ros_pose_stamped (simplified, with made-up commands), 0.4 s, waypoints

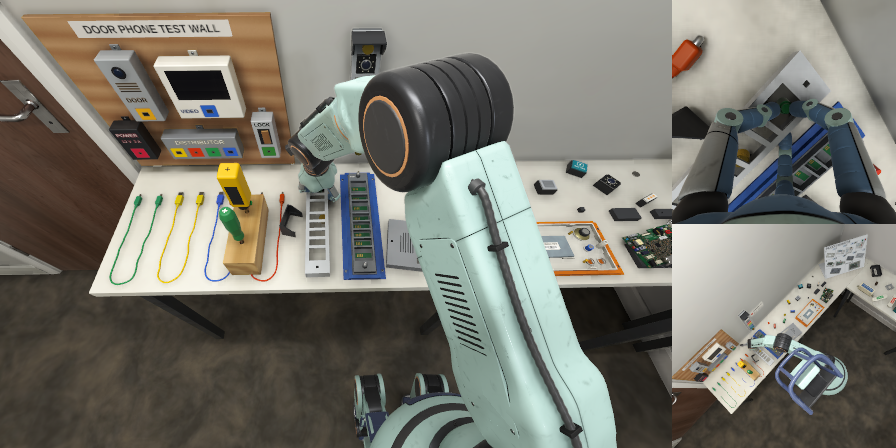R 559 247 26, 30 -1 -95, 29 -95 10, 28, tips 0 -14 145, 14 8 146, -30 19 146. Base. Camera 43 209 682, 52 -1 -85, -1 -100 0
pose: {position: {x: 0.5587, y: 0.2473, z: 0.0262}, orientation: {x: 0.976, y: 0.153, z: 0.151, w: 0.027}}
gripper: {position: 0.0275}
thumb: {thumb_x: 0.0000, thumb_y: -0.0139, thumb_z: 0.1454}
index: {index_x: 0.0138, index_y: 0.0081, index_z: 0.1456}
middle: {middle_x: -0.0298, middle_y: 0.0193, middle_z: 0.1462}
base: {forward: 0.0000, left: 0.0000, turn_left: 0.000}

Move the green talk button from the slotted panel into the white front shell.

pose: {position: {x: 0.5590, y: 0.2477, z: 0.0288}, orientation: {x: 0.976, y: 0.153, z: 0.155, w: 0.024}}
gripper: {position: 0.0124}
thumb: {thumb_x: 0.0000, thumb_y: -0.0126, thumb_z: 0.1450}
index: {index_x: 0.0122, index_y: 0.0063, index_z: 0.1447}
middle: {middle_x: -0.0264, middle_y: 0.0147, middle_z: 0.1450}
